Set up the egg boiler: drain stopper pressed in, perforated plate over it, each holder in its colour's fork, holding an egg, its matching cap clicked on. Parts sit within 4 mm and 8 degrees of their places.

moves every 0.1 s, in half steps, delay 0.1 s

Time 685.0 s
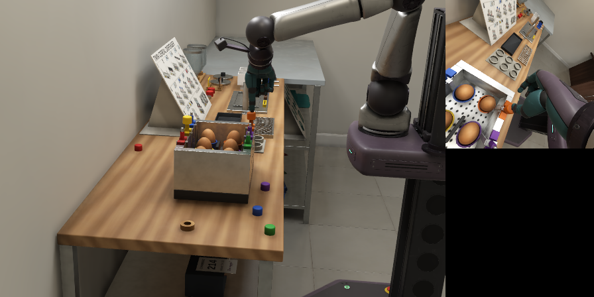C519 R523601632498600496510504599017t514525625i515569625m506544574r490540566l479539559e607520602

R502530498t503502500e478488534
R504520498e486496514
R502508498
R502498498t503502500
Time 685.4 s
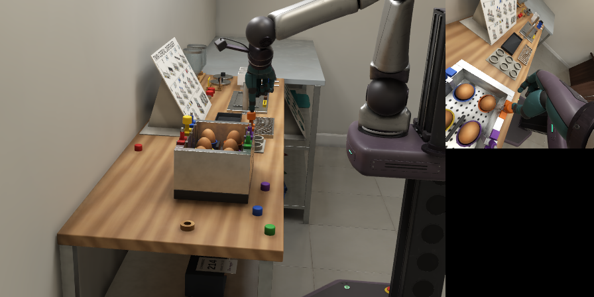C519 R523601631498600496510504599016t514526624i515569625m506544574r490540566l479539559e605515612

R502482496
R503462492506496499500t502500500
R510452471504490502500t500499500
R519458444501480506500t498499500
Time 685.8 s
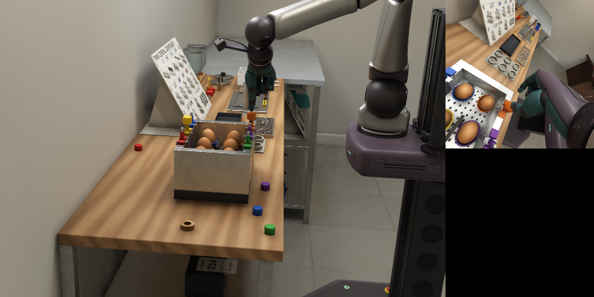C519 R523598630500600499510501600014t517527625i515569625m506544574r490540566l479539559e607514613

R529492411501472508500t498499500
R536532387501464510500
R536578381501462510500t499499500
R535612391499464510500
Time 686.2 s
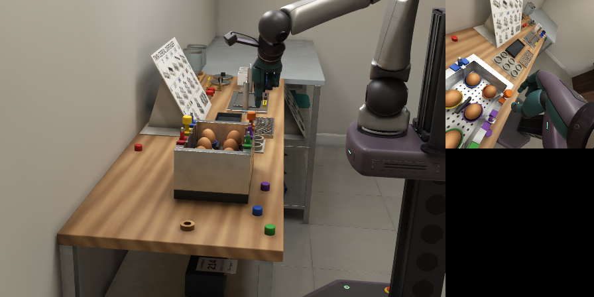C519 R527596619496600500497500600015t516526625i515569625m506544574r490540566l479539559e612513615

R529636413497470508500
R522648434497478506500
R515644457498486504500
R511628475498492504500
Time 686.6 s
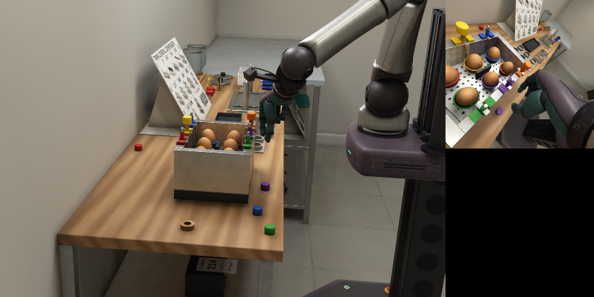C519 R531616602491600498479500598016t515525625i515569625m506544574r490540566l479539559e613517606

R507598489
R504570497
R502540500500498500500
R502520502
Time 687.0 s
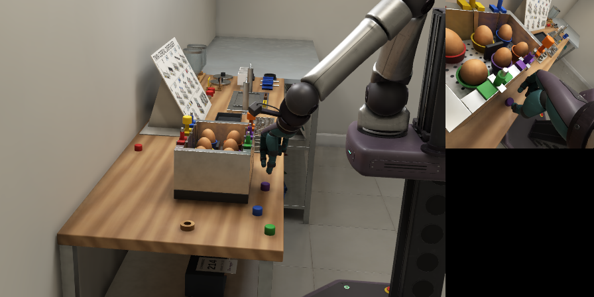C519 R532635599490599497475500597016t515525625i515569625m506544574r490540566l479539559e610525594

hold
hold
hold
R500514500
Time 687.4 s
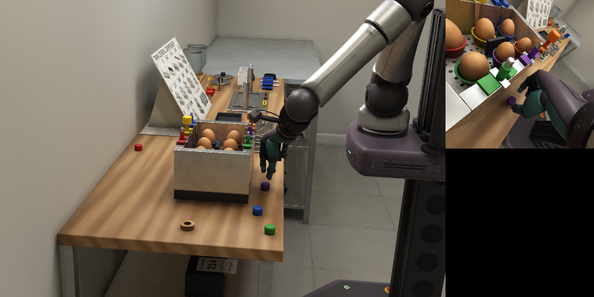C519 R533636599490599498475500597016t515525625i515569625m506544574r490540566l479539559e610525593

R500528498
R500540498
R502542500
R502534502
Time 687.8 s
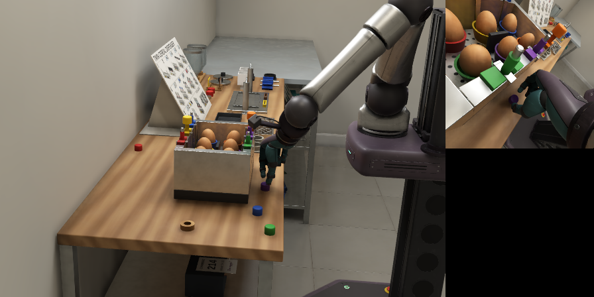C519 R532642598490599498475500597016t515525625i515569625m506544574r490540566l479539559e608528590

R502524502
hold
hold
hold
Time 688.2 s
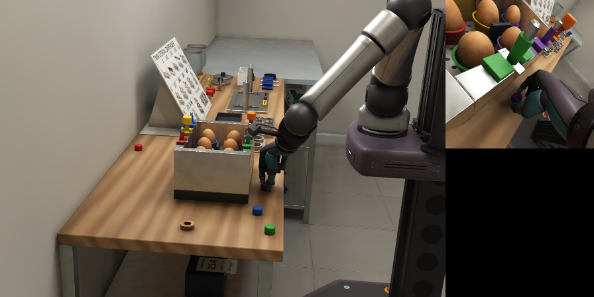C519 R532645599490599497475500597016t515525625i515569625m506544574r490540566l479539559e607530588

R502500502
hold
hold
Rt500506500i500496500
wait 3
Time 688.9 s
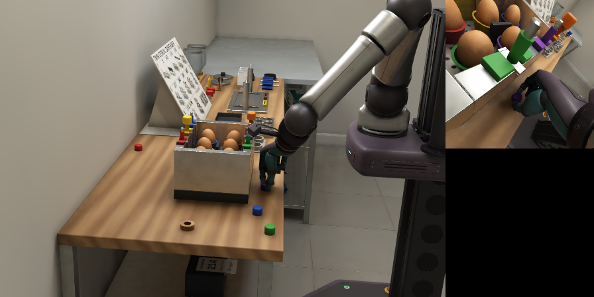C519 R533645599490599498475500597010t515530625i515567625m506544574r490540566l479539559e607530588

Rt500504499i500496499m500500499
Rt500508497i501492498m500500497r500500498l500500498
Rt501510497i502490498r500500497
Rm500500497l501500497
R500490502m500500497r500500497
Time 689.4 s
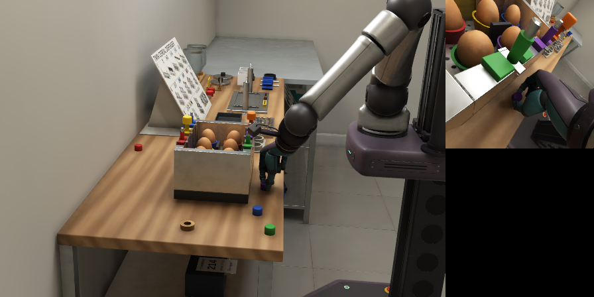C519 R533645599490599498475500597008t515531624i516565625m506544571r490540563l479539557e607530588

R500476502m500500497r500500497l501500498
R500450502m500500497l500500498
R500420502m500500497r500500497l500500498
R498390504
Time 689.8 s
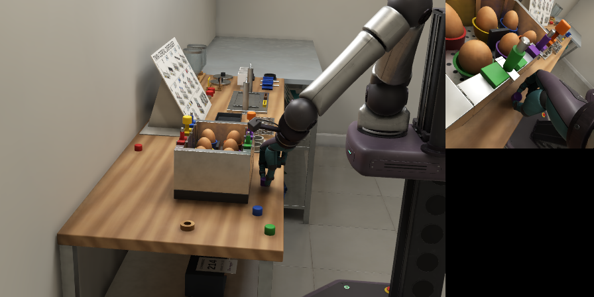C519 R532639599490599498475500597008t515531624i516565625m506544567r491540560l479539554e609527592

R493364507m500500497r499501497l500501498
R488350513498498500500
R482344516
R475350521500496500500m500501498r500501499l500501499
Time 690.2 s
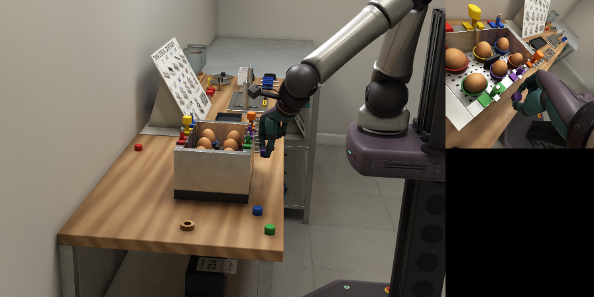C519 R531616600490599497474501597008t515531624i516565625m506544564r490541557l479541552e614517606

R467362524
R464386528500496500500
R462412530500496500500t502509498r500501499l500501499
R467450526
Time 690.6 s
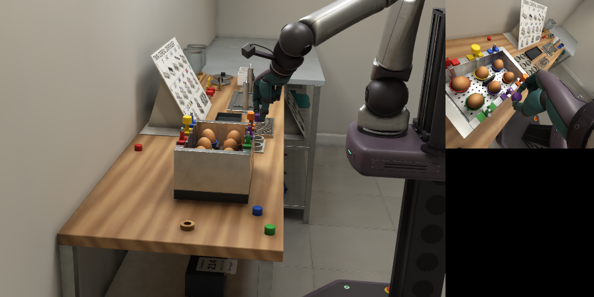C519 R525596604490599496472501596009t515531624i516565625m506545563r490542557l478542552e615512616

R473490521500496502500
R482518514
R491530509
R497526506
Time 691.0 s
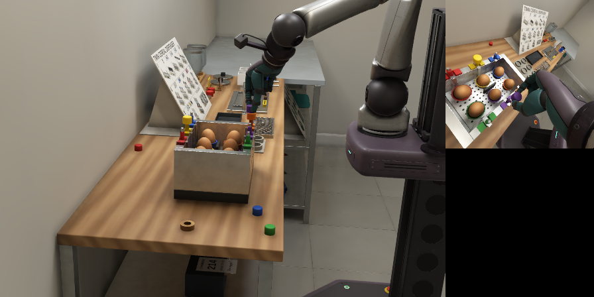C519 R521596606490599496470501595009t516531624i516565625m506545563r490542556l478542551e613513616

hold
R502506502500500500500
hold
hold
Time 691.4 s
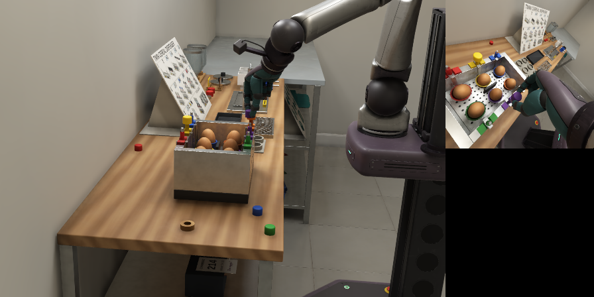C519 R521598606490599496470501595009t516531624i516565625m506545563r490542556l478542551e613513615

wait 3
R502508500502500500500
R504516498
R504522498
R504522500502500500500
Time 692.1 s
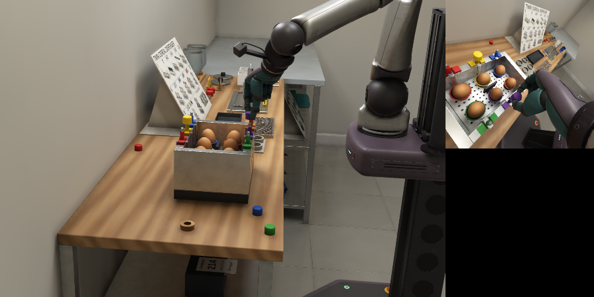C519 R521600606490599497470500595009t516531624i516565625m506545563r490542556l478542551e613514614

R502520502
R502516502
hold
R502504502
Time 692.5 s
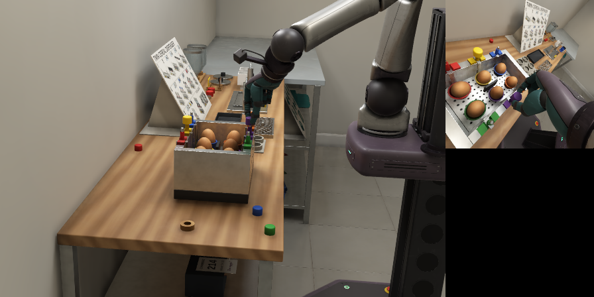C519 R521603606490599498470499595009t516531624i516565625m506545563r490542556l478542551e612515611

hold
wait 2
R502502502t500504499i500495499
R502506502t500501500i500499500
Rt500498500i500502500
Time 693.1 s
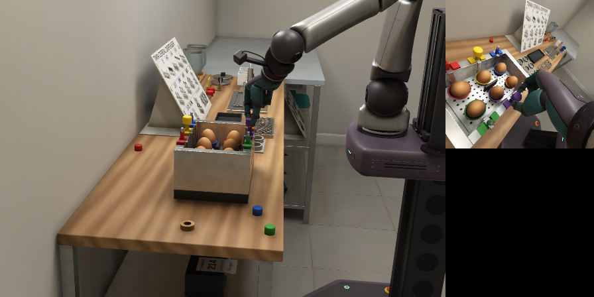C519 R521604606490599498470499595009t516531624i516566625m506545563r490542556l478542551e612515611

R502500500t500497500i500503500
R502482502
R500468504t500497500m500500501
R494464515501500492500t500497500i500499500m500499505r500498503l500500503
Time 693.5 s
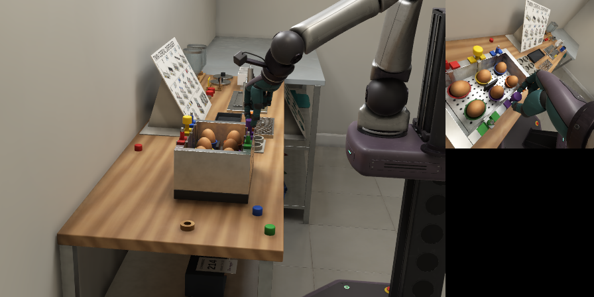C519 R521604606490599498470499595013t516528624i516569626m506545563r490542556l478542551e612515611

R489472527504500486500i500499500m500498507r500498506l501498505
R486484535504500482500m500499507r500499505l501497506
R486494531504500484500m500500503r500500503l500499503
R493506523m500500502r500500502l500500502
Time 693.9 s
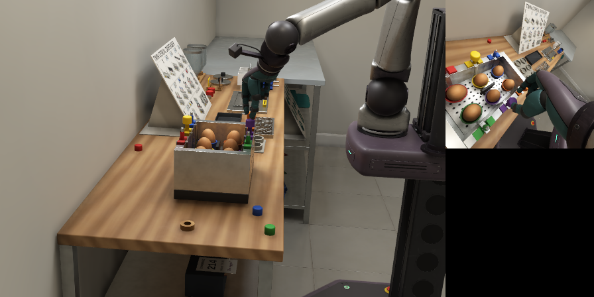C519 R520599610497600500470499595015t516526624i516568626m506543570r490540561l479540556e609514612

R497518512t499500500i499500500m500500502r500500502l500500502
R501528506r500500502
R502532504m500500502r500500502
R501534506m500500502r500500502
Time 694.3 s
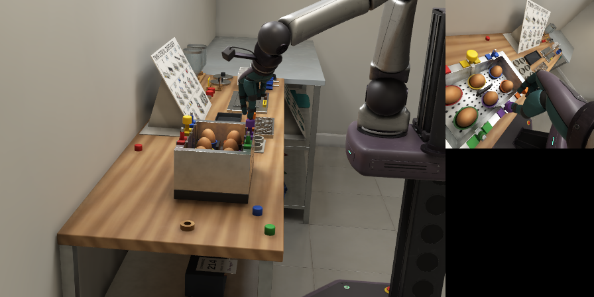C519 R519601612500600500470500595015t515526624i515568626m507543572r490540564l478540559e608515611

R503538506l501499501
Rt500500501m500501501
R503536504
hold
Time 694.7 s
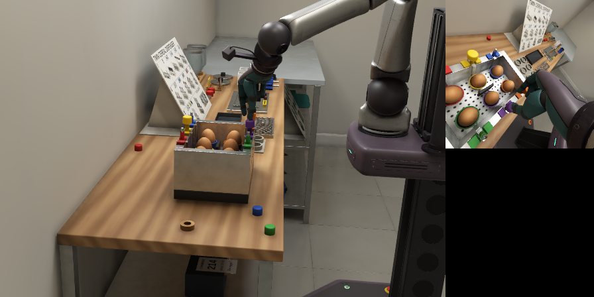C519 R519601612499600498470502595015t515525624i515568626m507543574r490540566l479539560e608515612

hold
R503526504
R504516502
R504506502
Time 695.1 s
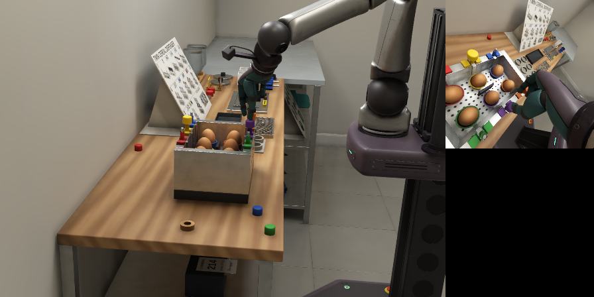C519 R519601612500600497470503595016t515525624i515568626m507544574r490540566l479539560e608515612

R504494500t500500502
R504476497
R504460484504498500500
R508454453504494500500t500500499
